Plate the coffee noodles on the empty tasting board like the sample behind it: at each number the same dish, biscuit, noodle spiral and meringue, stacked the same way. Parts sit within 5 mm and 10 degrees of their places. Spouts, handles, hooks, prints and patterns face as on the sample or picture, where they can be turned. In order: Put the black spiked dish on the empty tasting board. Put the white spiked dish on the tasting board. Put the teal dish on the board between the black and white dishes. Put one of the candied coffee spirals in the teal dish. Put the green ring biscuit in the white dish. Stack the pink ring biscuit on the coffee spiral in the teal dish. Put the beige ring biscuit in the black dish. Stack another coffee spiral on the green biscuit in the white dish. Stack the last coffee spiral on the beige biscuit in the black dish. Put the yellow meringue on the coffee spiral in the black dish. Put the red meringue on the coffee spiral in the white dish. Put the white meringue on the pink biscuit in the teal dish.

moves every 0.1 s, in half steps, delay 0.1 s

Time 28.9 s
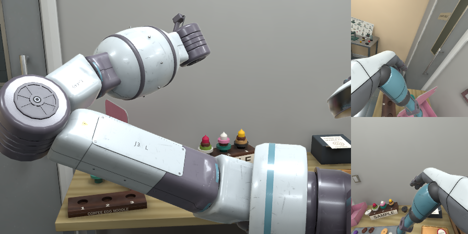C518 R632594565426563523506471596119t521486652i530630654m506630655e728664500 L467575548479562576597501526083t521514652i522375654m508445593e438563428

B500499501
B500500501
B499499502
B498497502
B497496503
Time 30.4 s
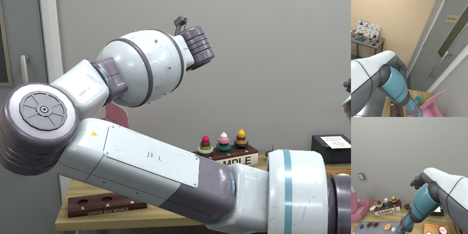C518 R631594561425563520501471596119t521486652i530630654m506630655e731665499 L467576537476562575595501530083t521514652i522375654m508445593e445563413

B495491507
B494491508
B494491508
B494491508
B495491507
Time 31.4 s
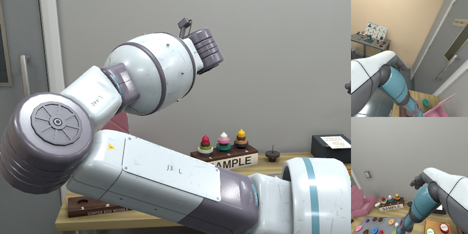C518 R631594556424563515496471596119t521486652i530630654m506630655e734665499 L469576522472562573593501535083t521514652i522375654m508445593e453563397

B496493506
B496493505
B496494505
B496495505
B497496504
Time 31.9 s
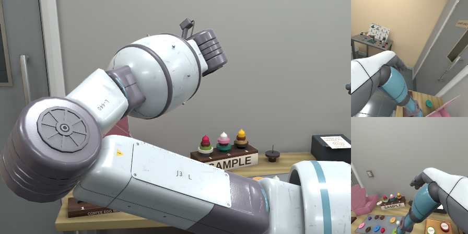C518 R631594554424563514494471596119t521486652i530630654m506630655e735665499 L470576516470562573593501538083t521514652i522375654m508445593e457563391

B498496503
B498496502
B498497502
hold
hold
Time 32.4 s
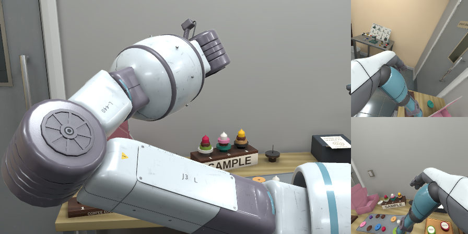C518 R631594552423563513493471596119t521486652i530630654m506630655e736665499 L471576513469562572592501538083t521514652i522375654m508445593e459563388

hold
hold
hold
hold
hold
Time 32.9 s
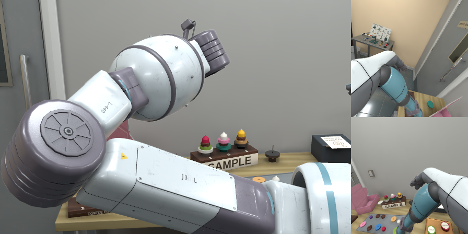C518 R631594552423563513493471596119t521486652i530630654m506630655e736665499 L470576513469562572592501538083t521514652i522375654m508445593e459563388

hold
hold
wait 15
B496499500
B483497500
B468495500
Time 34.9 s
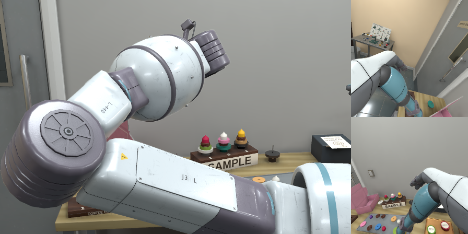C518 R631595552423563513493472596119t521486652i530630654m506630655e736664499 L470576513470562572592501538083t521514652i522375654m508445593e459563387

B459494501
B460494501
B471496501
B488498500
hold
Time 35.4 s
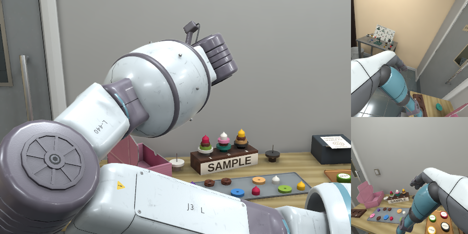C518 R632593531423563514493471595119t521486652i530630654m506630655e737664481 L472575491469561573592500539083t521514652i522375654m508445593e460563368

hold
hold
hold
hold
hold
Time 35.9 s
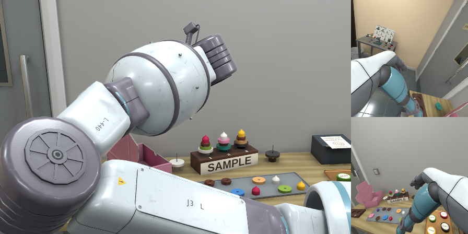C518 R632594533423563513492471596119t521486652i530630654m506630655e737665481 L472575494469562572592501539083t521514652i522375654m508445593e460562369

hold
hold
hold
hold
L501504504499502498500
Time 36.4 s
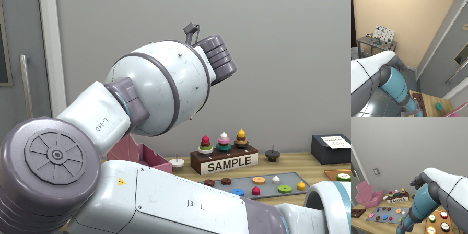C518 R632594533423563513493471596119t521486652i530630654m506630655e737665481 L472576494469562572592501539083t521514652i522375654m508445593e460563369

L507516512499504492500e496504506
L515530522499506485500e493504509
L522542530500510477500e491508514
L532552539499514468500e488514518
L543562545498518462500e485518523
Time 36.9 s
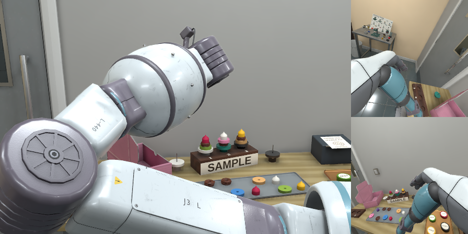C518 R632594533423563513493471596119t521486652i530630654m506630655e737664480 L476583500483566573594488533083t521514652i522375654m508445593e459564371

L555570549499518453500e483520528
L570572552500518444500e480524531
L583570554500516438500e478528536
L593564552499514432500e476532539
L601554551501512425500e478534538
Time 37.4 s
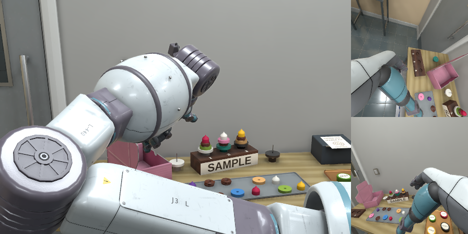C518 R632594533423563513493471596119t521486652i530630654m506630655e737665481 L496602514526564573581444519083t521514652i522375654m508445593e454569380

L604540552501508418500e477538541
L603526550499502415500e478542543
L597510552498496413500e479546545
L584496556496492412500e481546544
L568484560494486412500e482544543
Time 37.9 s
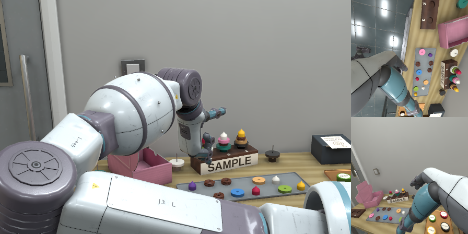C518 R632594533423563513493471596119t521486652i530630654m506630655e737665481 L525608528564527572519404518083t521514652i522375654m508445593e448579392

L550478564492480413500e486542542
L532478567489476416500e488544541
L514482570486474420500e487550539
L498486572485472427500e489548538
L485494568483472434500e494538534
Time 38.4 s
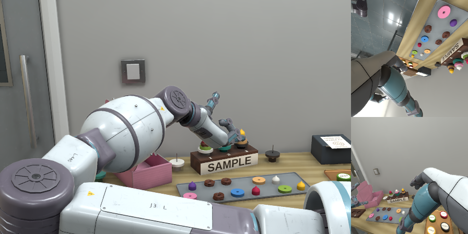C518 R632594533423563513493471596119t521486652i530630654m506630655e737664481 L534602547551488585443421523083t521514652i522375654m508445593e444591404

L476504565483472438500e494538530
L472512560484472446500e496538527
L470516555483474455500e497532525
L472520545483478462500e497528520
L477520535486482469500e499518515
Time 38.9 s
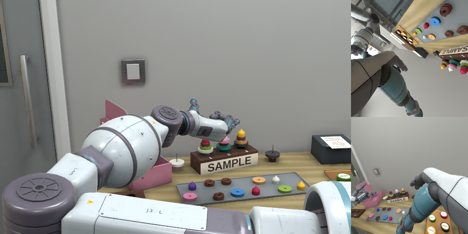C518 R632594533423563513493471596119t521486652i530630654m506630655e737665480 L526604563520485597408463514083t521514652i522375654m508445593e443600412

L481516524489486478500
L487514516493490488500
L495504508498496494500
hold
L500500500
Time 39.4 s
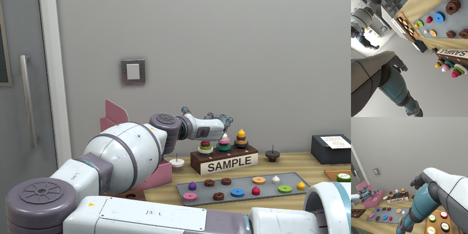C518 R632594533423563513493471596119t521486652i530630654m506630655e737665481 L522608569510490599403478507083t521514652i522375654m508445593e443604415

hold
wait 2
L500498500499498498500
L501494502500498494500
L501490504499498492500
L500486506498498490500
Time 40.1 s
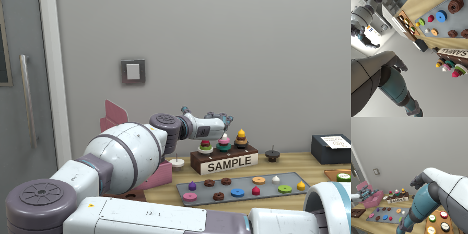C518 R632594533423563513493471596119t521486652i530630654m506630655e737665481 L522607569509489599402481506083t521514652i522375654m508445593e443604415

L498482507499498487500
L499476509498498484500
L500474511497498480500
L502472512498496477500
L503466514497496475500
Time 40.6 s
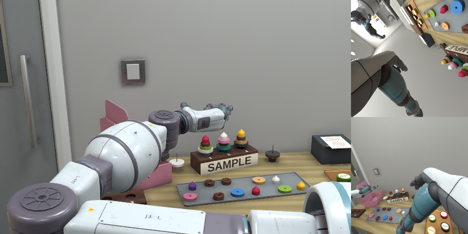C518 R632594533423563513493471596119t521486652i530630654m506630655e737665481 L522601571505491599400496505083t521514652i522375654m508445593e443608417

L503464514496498472500
L504462516493498471500
L505458518492498469500
L509458518491500467500
L511454517491500465500
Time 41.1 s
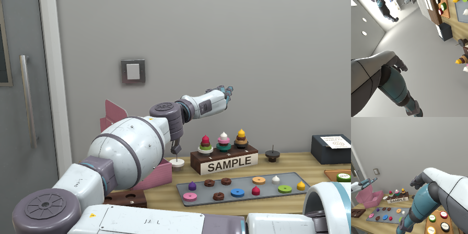C518 R632594533423563513493471596119t521486652i530630654m506630655e737665481 L523591575501497600403524502083t521514652i522375654m508445593e443613422

L514452518491500465500
L518450519488502464500
L522450517486504465500
L528446517485508461500e510506543
L534446517482510460500e516514554
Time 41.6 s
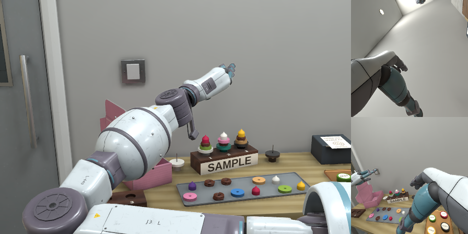C518 R632594533423563513493471596119t521486652i530630654m506630655e737665481 L527580579504507600416554499083t521514652i522375654m508445593e445617431

L542458520477510462500e515512554
L553470527470510460500
L567492534464512462500
L578512536457514467500
L591528529453516473500
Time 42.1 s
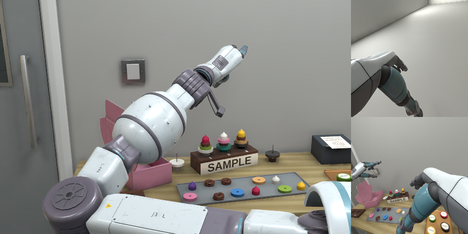C518 R632594533423563513493471596119t521486652i530630654m506630655e737664481 L542573586520530593440579487083t521514652i522375654m508445593e450620447

L603532518451518478500
L614534507449522483500
L623532496447524490500e546482581
L619526486451522502500e549468577
L600518483460516513500e551460572
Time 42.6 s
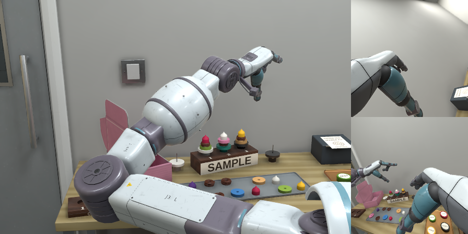C518 R632594533423563513493472596119t521486652i530630654m506630655e737664481 L573584588542564564447575460083t521514652i522375654m508445593e461617469

L571510485469508525500e546452559
L545504489475502531500
L527498492481496533500
L519496493485494534500
L512490491487494533500
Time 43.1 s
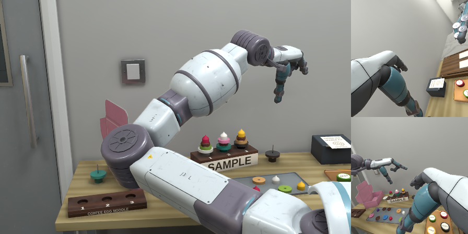C518 R632594533423563513493471596119t521486652i530630654m506630655e737664481 L588587584528585544431550447083t521514652i522375654m508445593e473605485

L508486488489492532500
L504482488490492530500
L503482486489492528500
L501482485490490525500
L498480484492490524500
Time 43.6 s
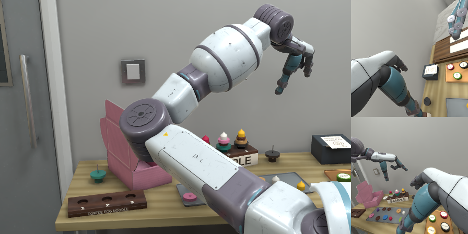C518 R632594533423563513493471596119t521486652i530630654m506630655e737665481 L588583580497594534425521437083t521514652i522375654m508445593e484592493

L496480484493492522500
L497480486495494519500
L496484489496494517500
L498486490496494512500
L498488490497494510500
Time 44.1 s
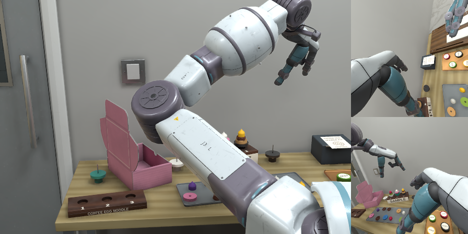C518 R632594533423563513493471596119t521486652i530630654m506630655e737665481 L587578576479594528427504431083t521514652i522375654m508445593e491582495

L497492493498496507500
L499494496500498504500
hold
hold
hold
L499492509
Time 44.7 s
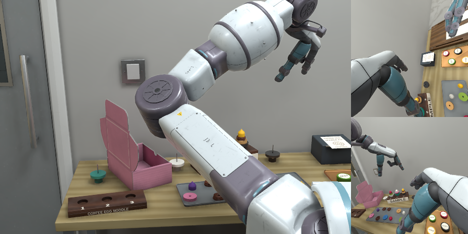C518 R632594533423563513493471596119t521486652i530630654m506630655e737665481 L586577574474593527429500429083t521514652i522375654m508445593e493578496

L500484523t500498501i499502501
L500484545t500495501i499506500
L499488569t500492501i500509500
L498494589t500490501i500510500
L497498602t500489501i500509500e550494530
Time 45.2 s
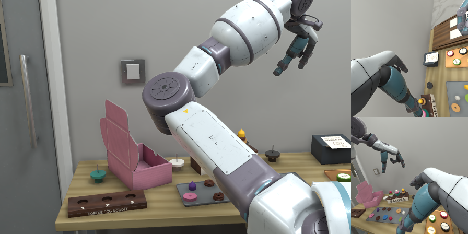C518 R632594533423563513493471596119t521486652i530630654m506630655e737664481 L586574581474593526429500429078t521511652i521380655m508445593e498577499

L497508604t500492499e549496528
L498518600503500501500t500495499i500505500e550504530
L498542589t500494499i500505500e539520528
L497566576t500496500e521532522
L495586560t500496500i500502500e504542516
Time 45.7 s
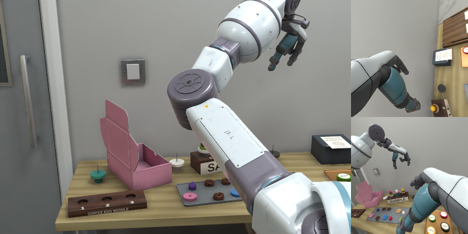C518 R632594533423563513493471596119t521486652i530630654m506630655e737664481 L585577610473593525429499429057t522496653i521392655m508445593e512579507

L496596545t500499500i500501500e494550513
L498600533t500494500i501506500m500500499e488548509
L499602524t500499500i500499500m501500500
L500604517t500498500i500501500
L499602515i500497500m500500501
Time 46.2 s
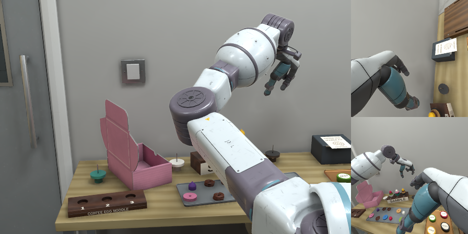C518 R632594533423563513493471596119t521486652i530630654m506630655e737665481 L584600621473593526429499429049t522491653i522397655m508445592e511591511

L498604511i500499500e483546500
L499606509e481544496
L500604504
L499606503
L501592502
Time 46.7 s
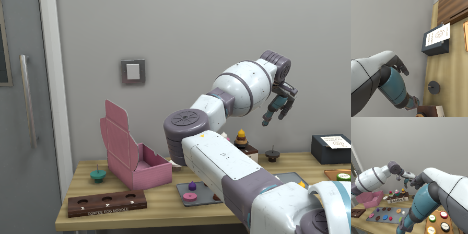C518 R632594533423563513493471596119t521486652i530630654m506630655e737665480 L584629625473593526429499429050t522490653i522395655m508445593e507605511

L501578502e490532495
L500556500
L499536498
L499518498
L500506500
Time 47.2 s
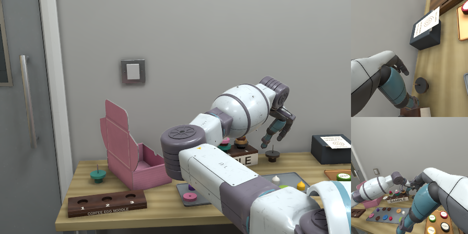C518 R632594533423563513493471596119t521486652i530630654m506630655e737664480 L584650625473592527429500429050t522490653i522395655m508445593e504613510

hold
hold
L501514497
L502528495
L500538496
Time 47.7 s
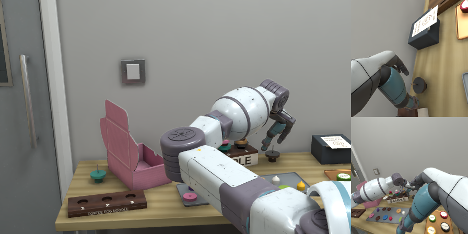C518 R632594533423563513493471596119t521486652i530630654m506630655e737664480 L585653625473593527429500429050t522490653i522395655m508445593e504614510

L501536497
L501532497
L502524499
L500512500
hold
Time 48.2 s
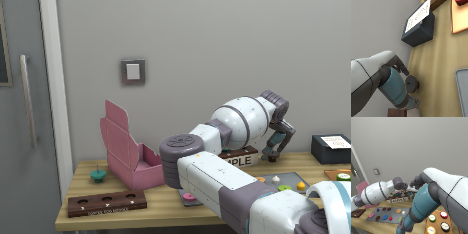C518 R632594533423563513493471596119t521486652i530630654m506630655e737664480 L585661624473593527429500429050t522490653i522395655m508445592e503619509

Lt500498500i500502500
Lt500495500i500505500
hold
Lt500495500i500505500
Lt500496500i500505500
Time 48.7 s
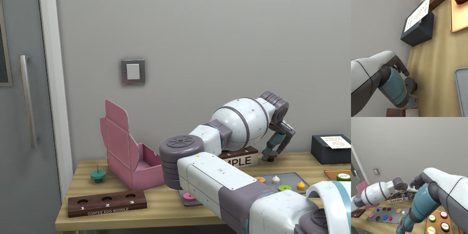C518 R632594533423563513493471596119t521486652i530630654m506630655e737665480 L585662624473593527429500429043t522486653i522399655m508445593e503619509

Lt500496500i500505500
Lt500496500i500505500
Lt500496500i500505500
Lt499496500i500505500
Lt499496500i500505500
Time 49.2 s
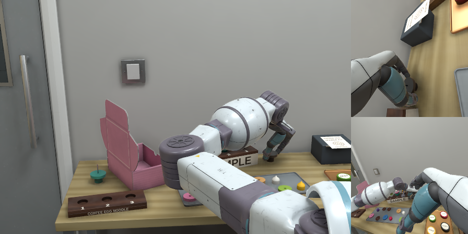C518 R632594533423563513493471596119t521486652i530630654m506630655e737664480 L585662624473593527429500429034t522480653i522406655m508445593e503619509

Lt500496500i501505500
Lt501500500i500501500
Lt501497499i500504499m500500498
Lt500493499i500507499m500501496
hold
